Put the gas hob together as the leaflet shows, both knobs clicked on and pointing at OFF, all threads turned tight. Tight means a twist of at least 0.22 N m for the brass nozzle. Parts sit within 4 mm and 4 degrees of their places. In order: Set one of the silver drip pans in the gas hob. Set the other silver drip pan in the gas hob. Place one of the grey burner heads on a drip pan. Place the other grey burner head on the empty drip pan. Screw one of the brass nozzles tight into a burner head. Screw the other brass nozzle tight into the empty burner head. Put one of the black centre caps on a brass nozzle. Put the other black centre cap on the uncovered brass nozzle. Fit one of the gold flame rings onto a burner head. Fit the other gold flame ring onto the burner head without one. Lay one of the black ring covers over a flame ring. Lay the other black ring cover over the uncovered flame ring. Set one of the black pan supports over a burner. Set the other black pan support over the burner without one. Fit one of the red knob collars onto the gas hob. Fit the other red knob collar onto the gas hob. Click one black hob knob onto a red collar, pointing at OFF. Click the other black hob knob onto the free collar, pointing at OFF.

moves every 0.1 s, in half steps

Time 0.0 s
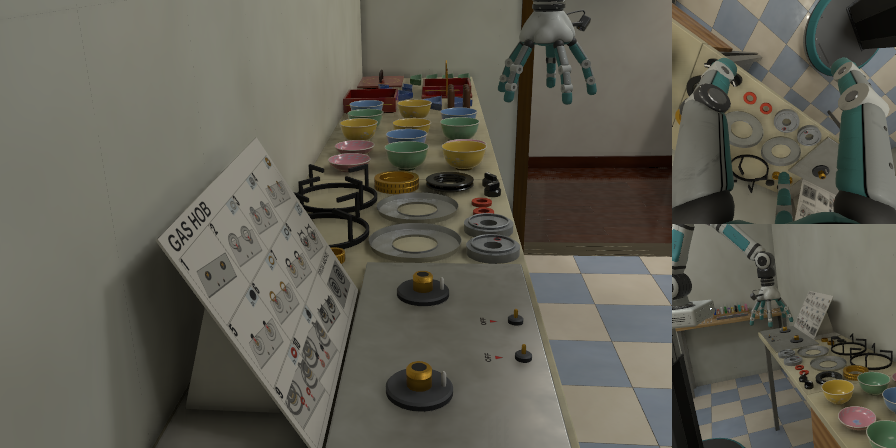C520 R600564595500600500458500409158t500410647i585472647m553573647r447573647l415472647e662437546

R503498500
B503499503
B510496510
B520492519
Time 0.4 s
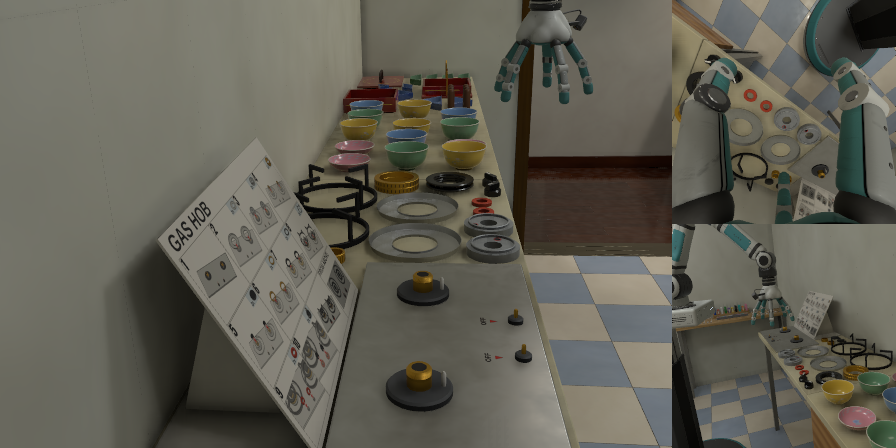C520 R596563594500600500460500408158t500410647i585472647m553573647r447573647l415472647e660437546

B530489527
B538486534
B543485540
B546484543
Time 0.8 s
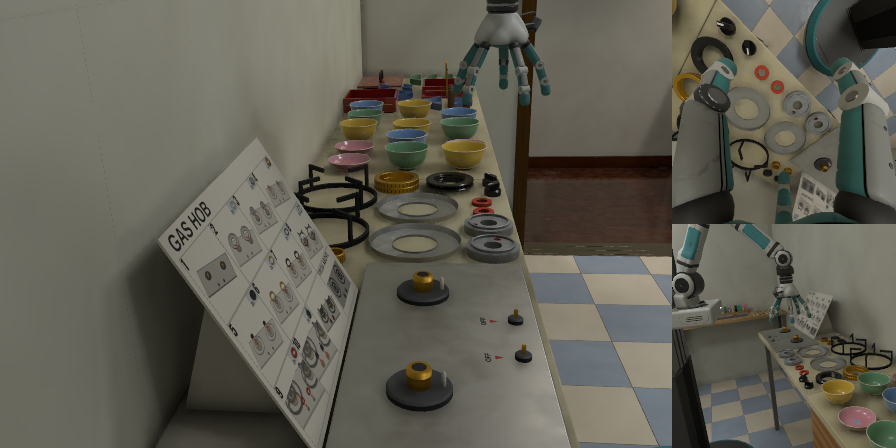C520 R575564595500600500471500404158t500410647i585472647m553573647r447573647l415472647e645437553

B546484543
B544484542
B541486538
B535488532
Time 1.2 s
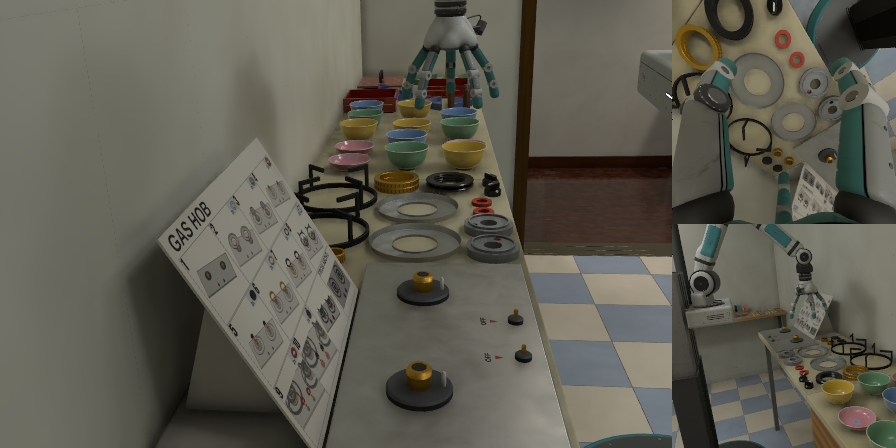C520 R551564592500600500483500401158t500410647i585472647m553573647r447573647l415472647e625437560

B526491525
B516494517
B507497507
hold
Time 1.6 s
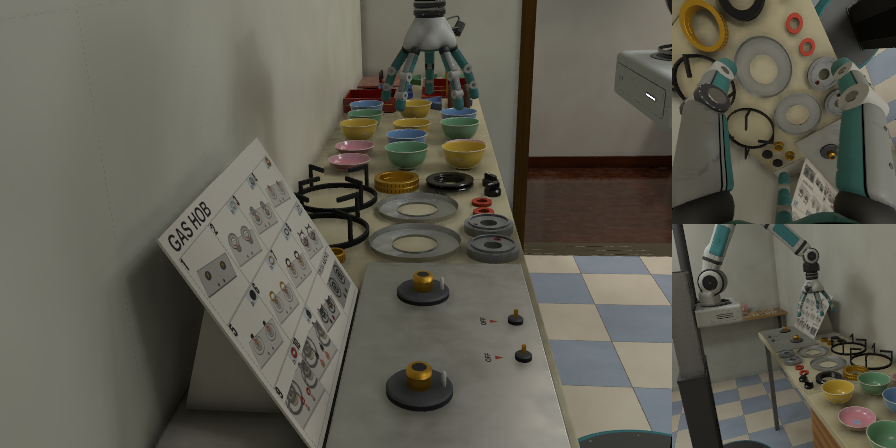C520 R543564590500600500487500401158t500410647i585472647m553573647r447573647l415472647e618436561

hold
hold
hold
hold
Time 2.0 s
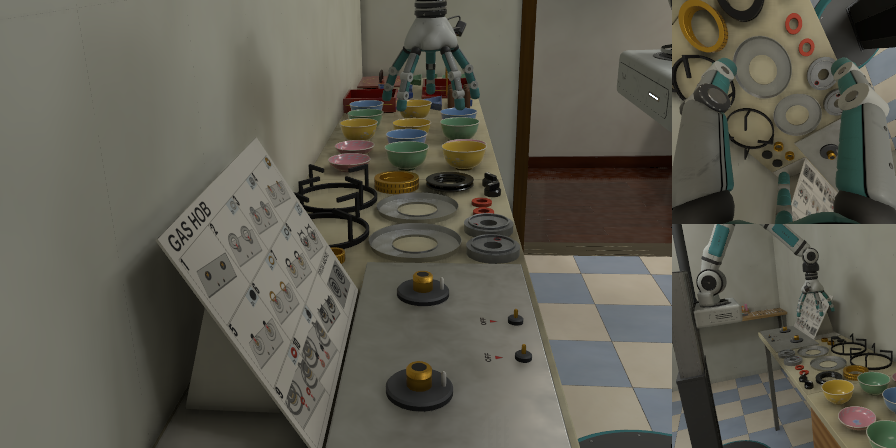C520 R543564590500600500487500401158t500410647i585472647m553573647r447573647l415472647e617437561

hold
hold
hold
Rt500496498i504499498m502503498r498503498l496499498
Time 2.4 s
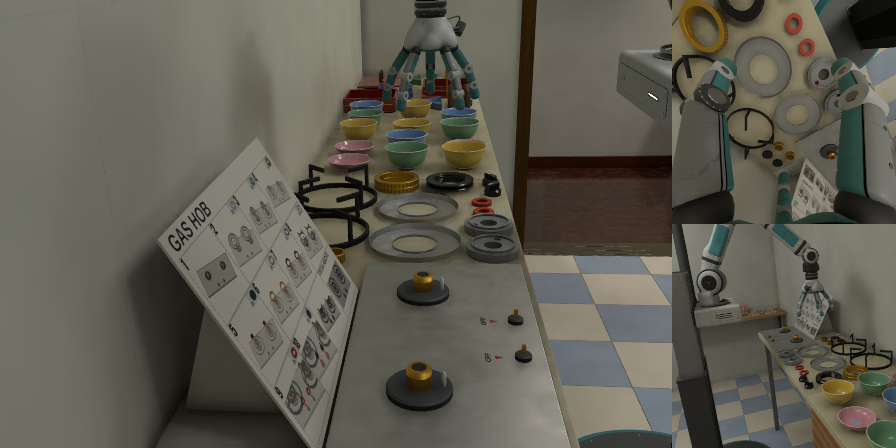C520 R543564590500600500487500401158t500410647i586472647m553573647r447573647l414472647e617437562

Rt500487492i513496493m508511493r492511493l487496493
Rt500479486i521493487m513518487r487518487l479493487
Rt500478483i523493484m514519484r486519484l477493484
Rt500485487i516495487m510514487r490514487l484495487
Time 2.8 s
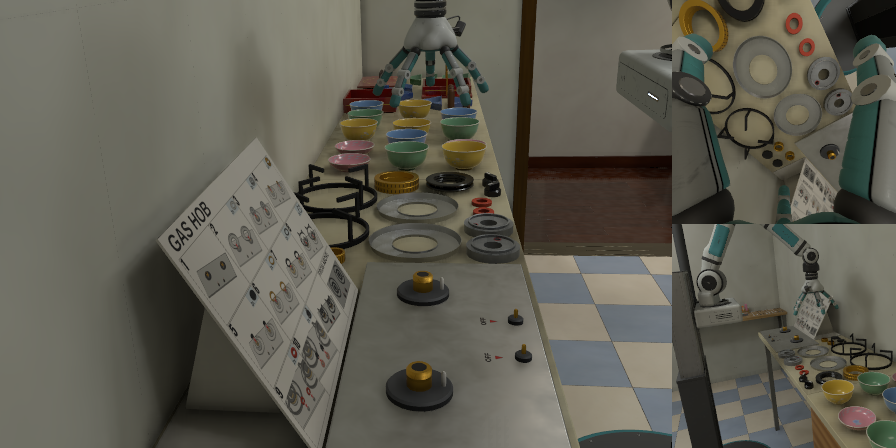C520 R543564590500600500487500401158t500387631i607465634m566590634r434590634l393465634e617437562

hold
hold
hold
R498490511500502500500t500502502i498500501m499499501r501499501l502500501
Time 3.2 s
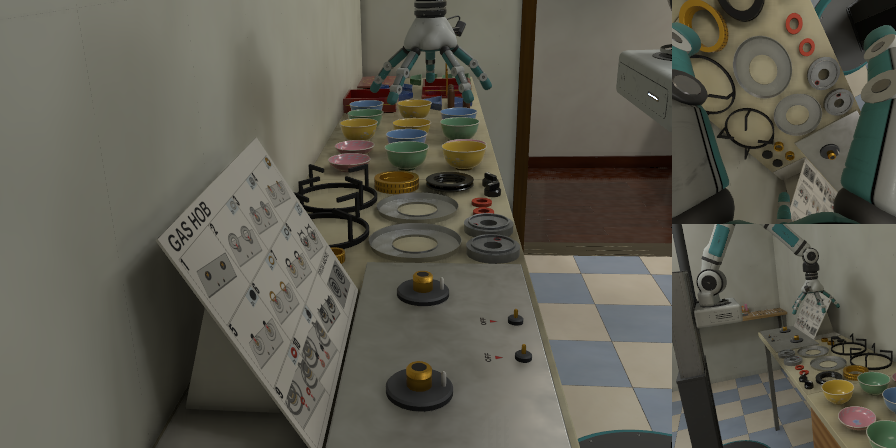C520 R543563591500600500487500401158t500384628i609465631m568594630r432594630l391465631e617437562

R495480526500506500500t500506505i495502503m497495503r503495503l505502503
R491484544500510500500t500509508i492503505m495492506r505492506l508503505
R490496557500512500500t500511509i490503507m493491507r507491507l510503507
R491520555500512500500t500501501i499500501m499499501r501499501l501500501
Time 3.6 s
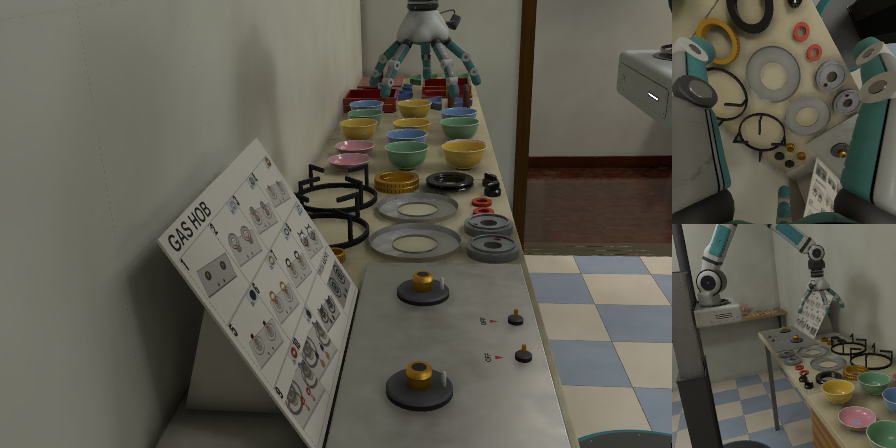C520 R541562601500600500479500402158t500394636i601467636m563586636r437586636l399467636e615438565

R492544541500514500500t500510506i482506509m489485509r511485509l518506509
R494570530500518500500t500500501i498501501m499498501r501498501l502501501
R498588522501518502500t500503503i497501503m498497503r502497503l503501503
R499596515501520502500t500502501i497501502m498497502r502497502l503501502
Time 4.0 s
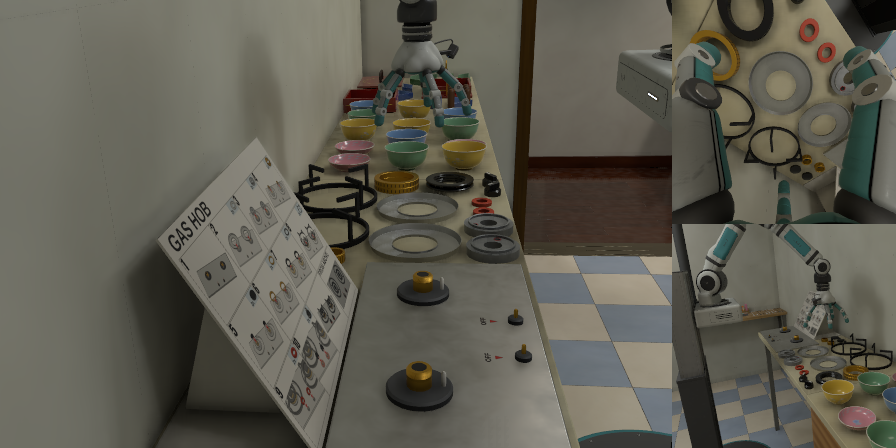C520 R539579607500600500466500406158t500396638i596469640m560582639r440582639l404469640e606445572

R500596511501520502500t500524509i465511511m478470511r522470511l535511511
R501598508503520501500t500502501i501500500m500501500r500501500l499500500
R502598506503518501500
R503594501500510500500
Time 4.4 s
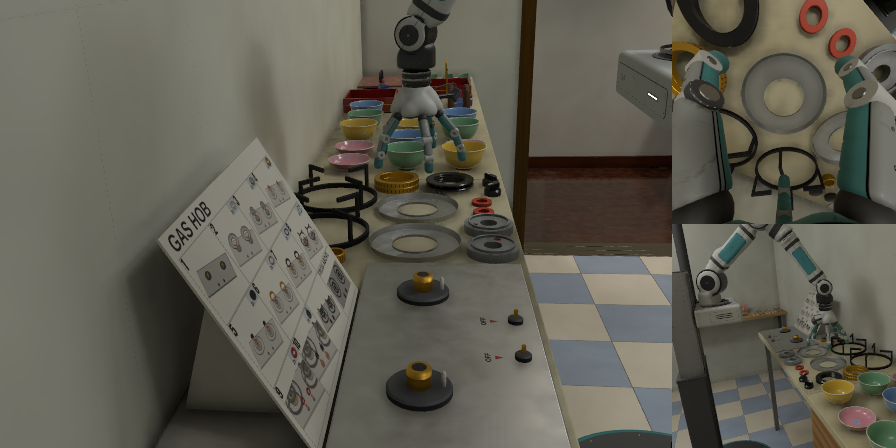C520 R539601609500600500454500411158t500401641i592471643m556578642r444578642l408471643e595456578

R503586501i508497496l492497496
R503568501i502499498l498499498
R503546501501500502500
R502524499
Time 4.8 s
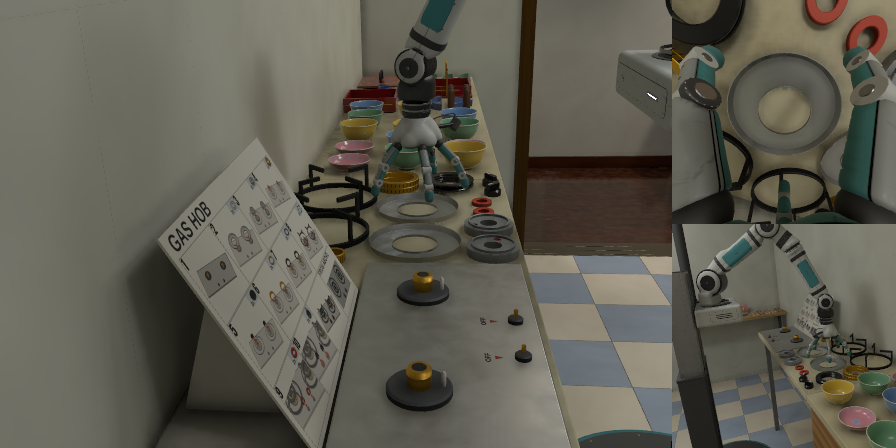C520 R539615609500600500453500412158t500399640i595469640m559582640r441582640l404469640e588466583

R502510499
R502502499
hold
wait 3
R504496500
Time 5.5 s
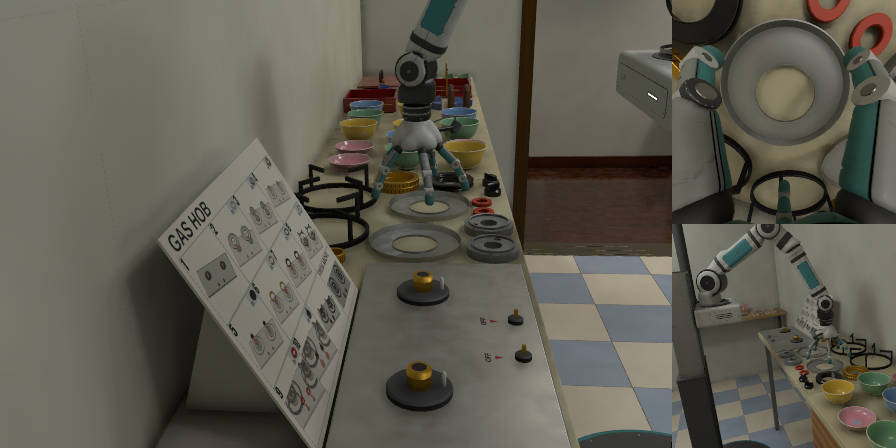C520 R539616609500600500453500412158t500399640i596469640m559582640r441582640l404469640e587467583

hold
hold
R502498499
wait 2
R504490500500508500500
R507484502500518500500
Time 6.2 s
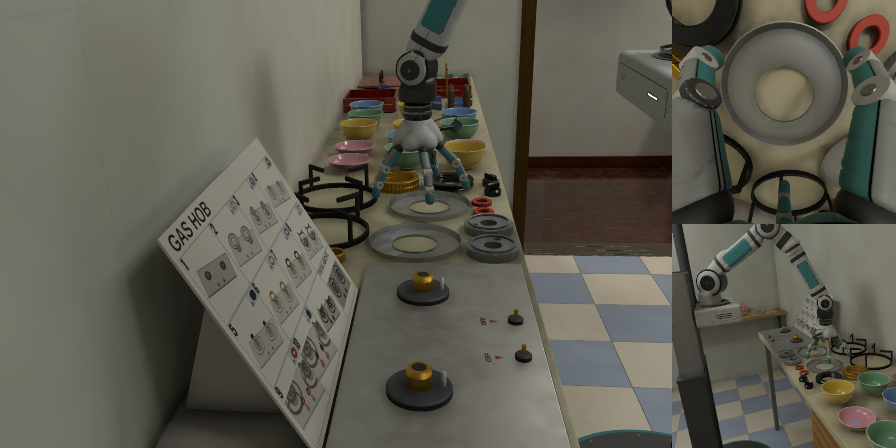C520 R539615609500600500451500413158t500399640i596469640m559582640r441582640l404469640e587466583

R512484504500526500500
R515488505500530500500
R517492506500532500500
R517498506500534500500
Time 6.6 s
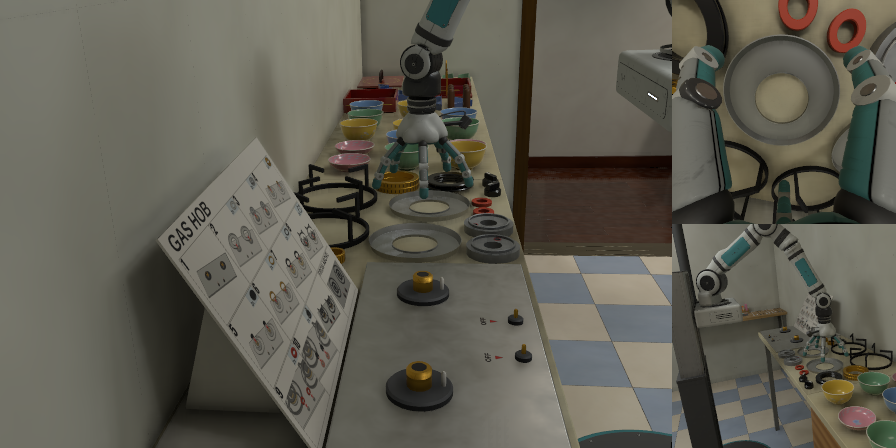C520 R542612610500600500433500426158t500399640i596469640m559582640r441582640l404469640e590464583

R518502508500534500500
R517504506500532500500
R515508505500530500500
R510512505500528500500
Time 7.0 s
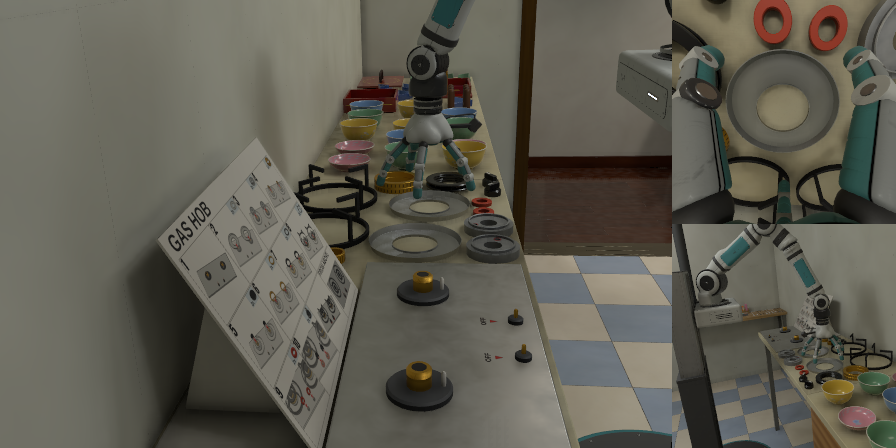C520 R545614611500600500416500445158t500399640i596469640m559582640r441582640l404469640e591464584

R507512502500516500500
R504506499
R502502499500500500500
hold
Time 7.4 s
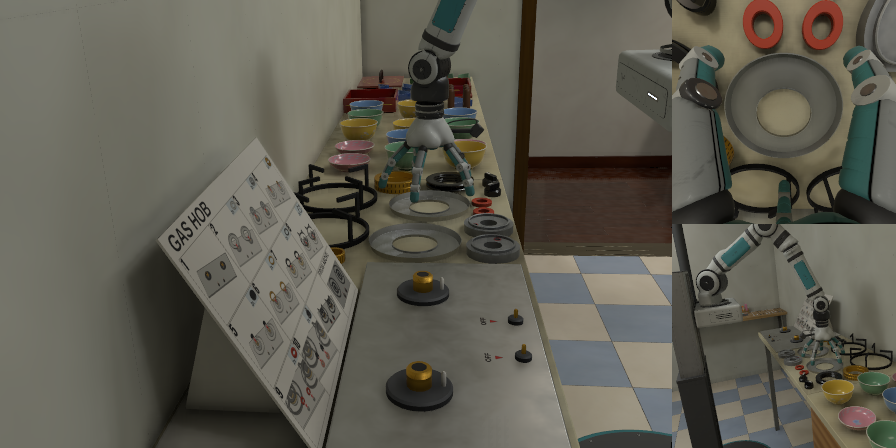C520 R546616612500600500413500451158t500399640i596469640m559582640r441582640l404469640e590465585

hold
hold
R502516499
R502534499
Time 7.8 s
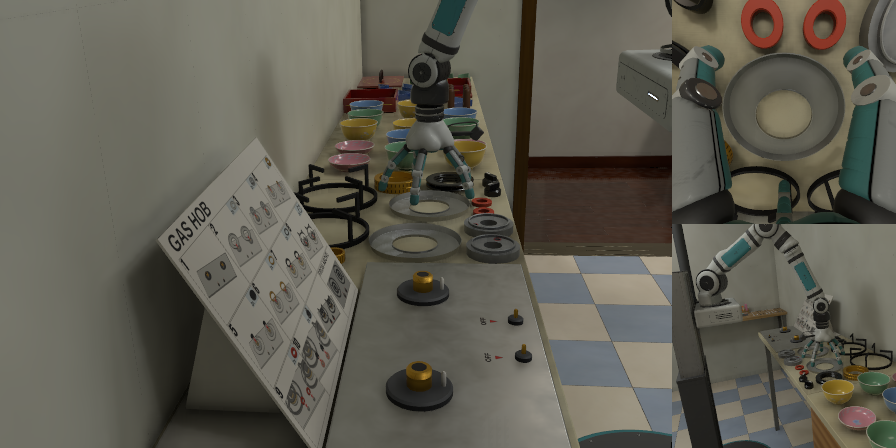C520 R546618612500600500413500451158t500399640i596469640m559582640r441582640l404469640e589466586

R500544500
R500540500t500502502i499500501m499498502r501498502l501500501
R502526499t500505504i496501503m497495504r503495504l504501503
R502512499t500509505i493502505m495492505r505492505l507502505
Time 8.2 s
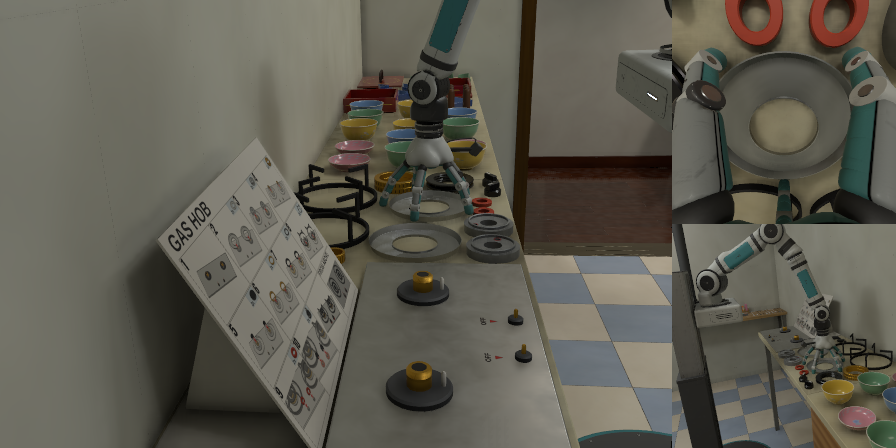C520 R546626612500600500413500451158t500402642i594469641m558579642r442579642l406469641e586472588

Rt500511505i490503506m496494504r504494504l510503506
Rt500503502i495502503m496495503r504495503l505502503
Rt500499500i496501502m497496502r503496502l504501502
Rt500506502i487504505m491487506r509487506l513504505
Rt500514504i477507507m485480507r515480507l523507507
Rt500517505i473509507m483477507r517478507l527509507
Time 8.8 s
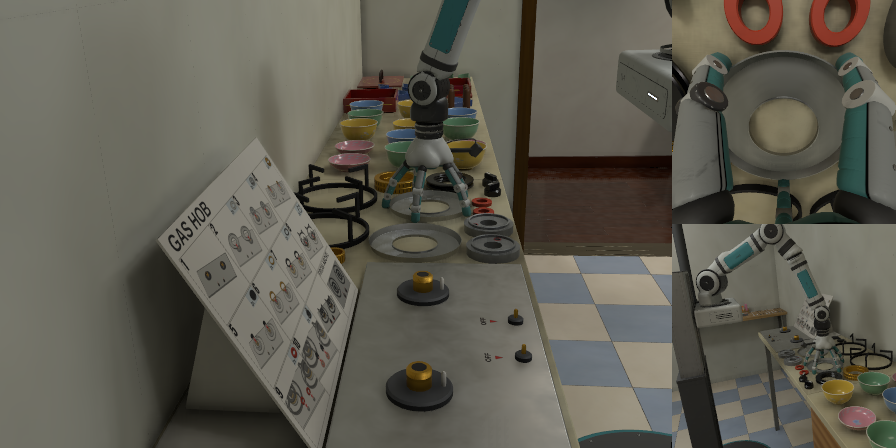C520 R546626612500600500413500451158t500406644i589470644m555575645r445575645l411470644e585473588

R503496501m484478507l526509507
R503480501t500516505r516479507
R501462497
R500452483
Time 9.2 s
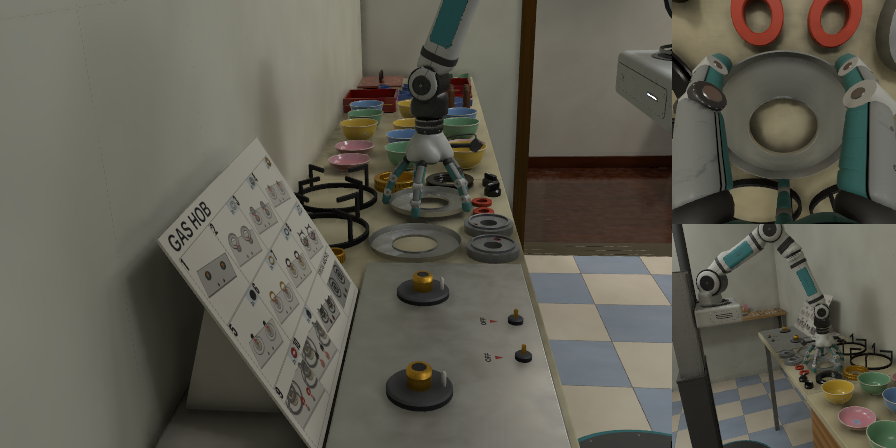C520 R546622612500600500413500451158t500406644i589471644m555575645r445575645l411471644e587470587

R497452463
R492462433500498500500
R489474408500496500500
R486484396500494500500
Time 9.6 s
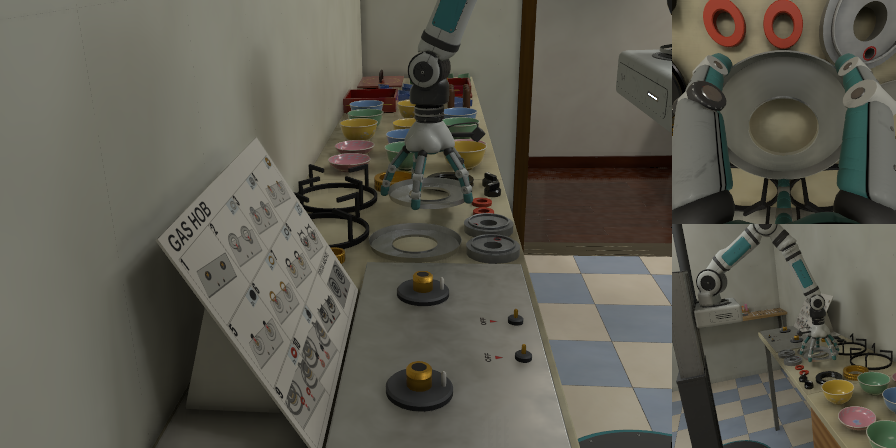C520 R544614598500600500413500450158t500406644i589471644m555575645r445575645l411471644e588462577

R486490394
R486494396498496501500
R486494396498494501500
R488494395
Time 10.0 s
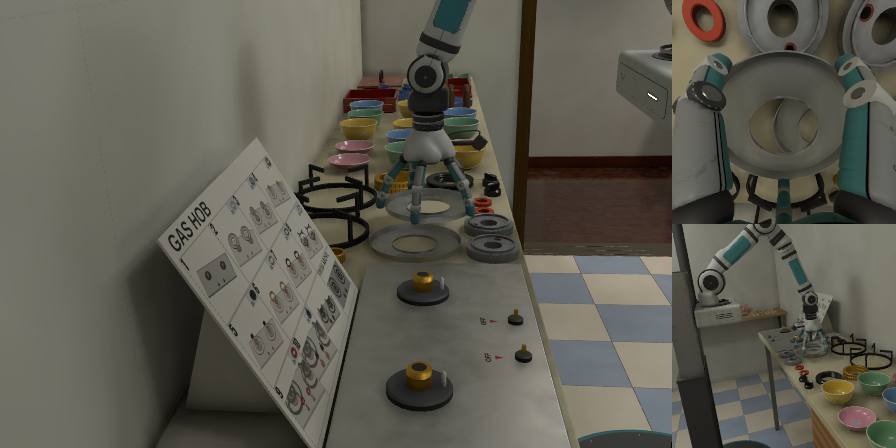C520 R540613574500600500415500447158t500406644i589471644m555575645r445575645l411471644e585460564

R488494395500496500500
R486494394500494500500
R484494395498494501500
R486494396498496501500
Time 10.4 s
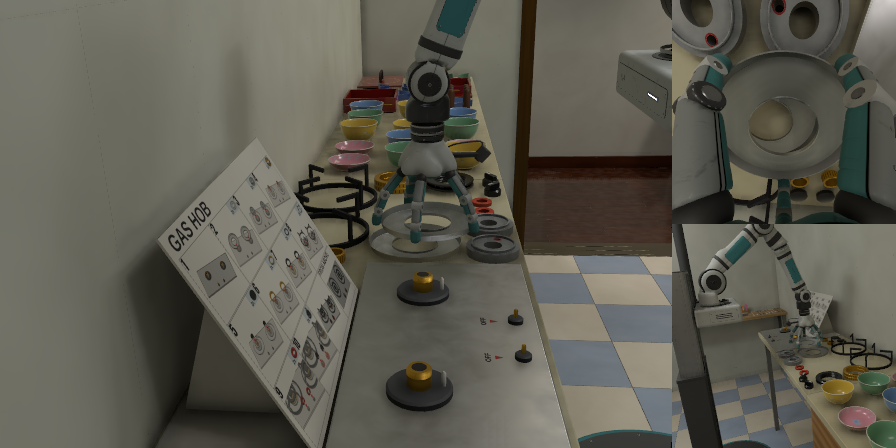C520 R537613550500600501417500444158t500406644i589471644m555575645r445575645l411471644e584459549

R487494398498496501500t500517505m485479507r515479507
R486494396498494501500
R484492397
R487492398498496501500
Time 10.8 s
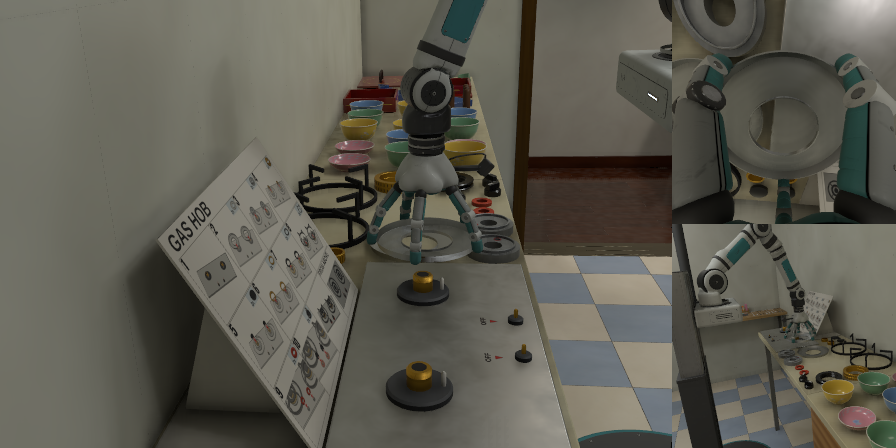C520 R533612527500600501419500441158t500406644i589471644m555575645r445575645l411471644e584461536

R487494398498494501500
R486494396500494500500
R484494397500496500500
R486494396498496501500
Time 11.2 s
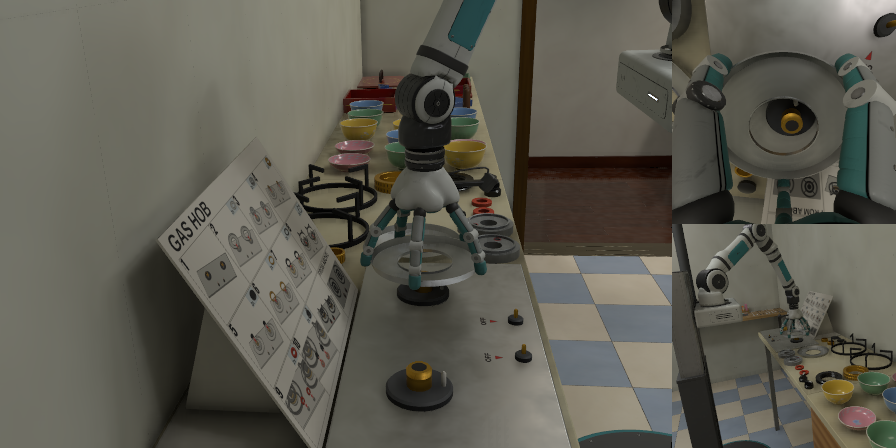C520 R530611503500600501421501438158t500406644i589471644m555575645r445575645l411471644e584464523

R486492396498494501500
R486492396498494501500
R486494396498496501500
R487494398498496501500
